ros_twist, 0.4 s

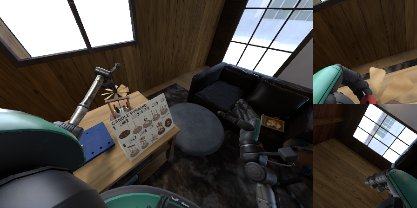R 468 -139 435, 64 75 16, 75 -65 10, 96, tips 15 -12 123, 21 106 124, 4 106 125, -13 107 122, -28 104 102. L 545 551 297, 28 -9 -96, -33 -94 0, 22, tips 15 -27 124, 24 -65 125, 7 -64 125, -10 -43 56, -22 -42 51. Base. Head 22 43. Camera 81 31 736, 67 27 -69, 37 -93 0

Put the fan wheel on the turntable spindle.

right_twist: {linear: {x: 0.000, y: 0.000, z: 0.000}, angular: {x: 0.00, y: 0.00, z: 0.00}}
right_gripper: {position: 0.096}
right_thumb: {thumb_x: 0.000, thumb_y: 0.000, thumb_z: 0.000}
right_index: {index_x: 0.000, index_y: 0.000, index_z: 0.000}
right_middle: {middle_x: 0.000, middle_y: 0.000, middle_z: 0.000}
right_ring: {ring_x: 0.000, ring_y: 0.000, ring_z: 0.000}
right_little: {little_x: 0.000, little_y: 0.000, little_z: 0.000}
left_twist: {linear: {x: -0.007, y: -0.002, z: -0.018}, angular: {x: 0.04, y: -0.04, z: 0.00}}
left_gripper: {position: 0.007}
left_thumb: {thumb_x: 0.000, thumb_y: 0.000, thumb_z: 0.000}
left_index: {index_x: 0.000, index_y: 0.000, index_z: 0.000}
left_middle: {middle_x: 0.000, middle_y: 0.000, middle_z: 0.000}
left_ring: {ring_x: 0.000, ring_y: 0.000, ring_z: 0.000}
left_little: {little_x: 0.000, little_y: 0.000, little_z: 0.000}
cmd_vel: {linear: {x: 0.000, y: 0.000}, angular: {z: 0.000}}
head: {pan: 0.00, tilt: 0.00}
